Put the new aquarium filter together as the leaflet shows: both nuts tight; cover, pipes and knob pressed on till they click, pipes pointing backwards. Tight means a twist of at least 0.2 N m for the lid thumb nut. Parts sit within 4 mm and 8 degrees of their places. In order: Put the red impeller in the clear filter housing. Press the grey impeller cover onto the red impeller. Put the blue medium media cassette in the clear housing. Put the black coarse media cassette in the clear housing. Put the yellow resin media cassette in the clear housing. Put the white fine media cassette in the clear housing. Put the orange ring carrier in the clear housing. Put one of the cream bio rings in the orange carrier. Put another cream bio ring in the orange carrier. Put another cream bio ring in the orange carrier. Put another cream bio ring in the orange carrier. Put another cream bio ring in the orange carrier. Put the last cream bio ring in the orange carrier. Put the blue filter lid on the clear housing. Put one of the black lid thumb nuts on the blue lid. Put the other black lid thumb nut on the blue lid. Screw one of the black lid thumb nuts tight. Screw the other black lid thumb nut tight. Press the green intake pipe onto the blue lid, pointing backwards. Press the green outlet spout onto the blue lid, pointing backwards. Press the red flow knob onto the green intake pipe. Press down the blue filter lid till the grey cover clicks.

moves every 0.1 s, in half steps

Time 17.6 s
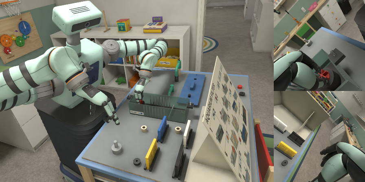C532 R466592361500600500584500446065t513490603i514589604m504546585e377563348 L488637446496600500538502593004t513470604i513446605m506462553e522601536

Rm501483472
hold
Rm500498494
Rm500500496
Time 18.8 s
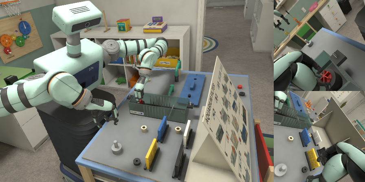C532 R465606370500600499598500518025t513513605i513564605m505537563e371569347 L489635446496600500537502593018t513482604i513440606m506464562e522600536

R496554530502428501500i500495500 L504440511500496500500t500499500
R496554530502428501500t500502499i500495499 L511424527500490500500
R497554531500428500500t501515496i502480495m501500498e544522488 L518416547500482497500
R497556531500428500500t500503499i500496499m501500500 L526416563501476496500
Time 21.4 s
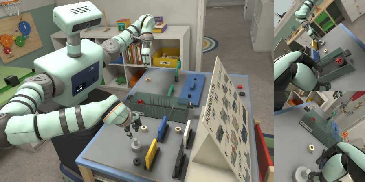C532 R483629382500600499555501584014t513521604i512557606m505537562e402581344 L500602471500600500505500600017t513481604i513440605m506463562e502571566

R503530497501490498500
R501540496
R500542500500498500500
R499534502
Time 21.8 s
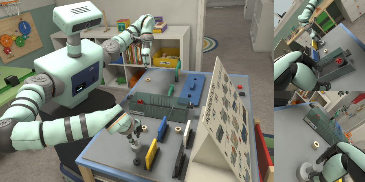C532 R484638382500600500551500586014t513521604i512557606m505537562e403586344 L500603470500600500505500600017t513481604i513440605m506463562e503571566

R496524502
R496512502
hold
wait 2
Rt500506500i501493500
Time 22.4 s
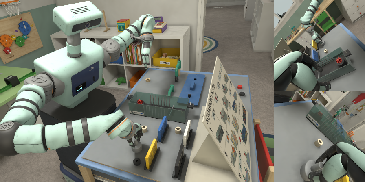C532 R483641382500600500551500586014t513521604i512557606m505537562e403588344 L500602471500600500505500600017t513481604i513440605m506463562e502571566

hold
Ri501493500
Rt500505500i501493500
Rt500504500i500493500
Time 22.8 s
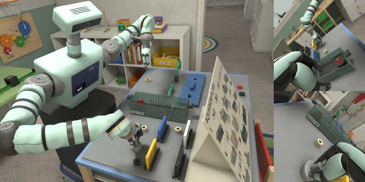C532 R483641382500600500551500586005t513526605i513551606m505537562e403588344 L500602471500600500505500600017t513481604i513440605m506463562e502571566

Rt500502499i500495498
Rt501506497i501492496m500500498
Rt501511496i502489495m500500497
R500496500t501512496i502490496
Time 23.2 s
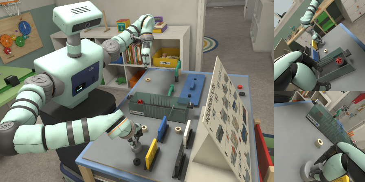C532 R483641382500600500551500586004t513526604i513548605m506537561e403588344 L500603471500600500505500600017t513481604i513440605m506463562e503571566

R499492502m500500497
R497478503m500500497
R497454503
R499428517m500500497e506464505
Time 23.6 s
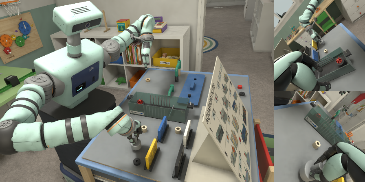C532 R483637382500600500551500586003t513527604i514548605m506537557e403586344 L500602470500600500505500600017t513481604i513440605m506463562e502571566

R502404541500502500500e511452509
R505406569500504500500e523452514
R506428596500504500500m500500498
R506454612500506500500
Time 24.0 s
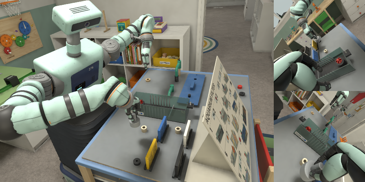C532 R484618397500600499553500585003t513527604i514548605m506537555e408575347 L499602471500600500505500600017t513481604i513440605m506463562e502571566

R506474620500506500500
R507488623501506498500m500501498
R507498626501506498500
R505510624503506500500e574474549
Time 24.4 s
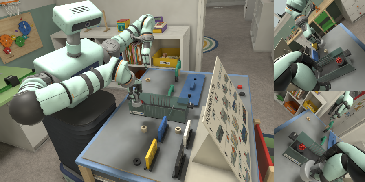C532 R487615424500600499557501582004t513527604i514548605m506538553e422569354 L500603471500600500505500600017t513481604i513440605m506463562e503571566

R506526620503506500500e578482557
R506538596501506498500
R502546559
R498536527
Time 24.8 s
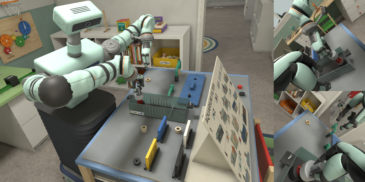C532 R488624444500600499560501580004t513527604i514548605m506538553e436567365 L500603471500600500505500600017t513481604i513440605m506463562e503571566

R496516507
hold
R497498500
hold
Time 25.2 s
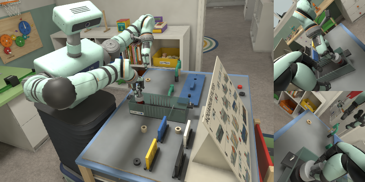C532 R488626446500600500560500580004t513527604i514548605m506538553e437568365 L500602471500600500505500600017t513481604i513440605m506463562e502571566

hold
hold
R497498497
hold
Rt502511497
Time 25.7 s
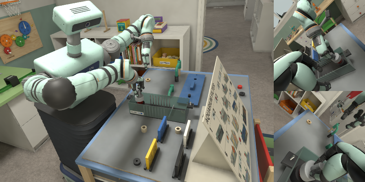C532 R488626445500600500560500580004t513527604i514548605m506538553e437569365 L500603471500600500505500600017t513481604i513440605m506463562e502571566

hold
hold
R499498502
R499502502501500496500
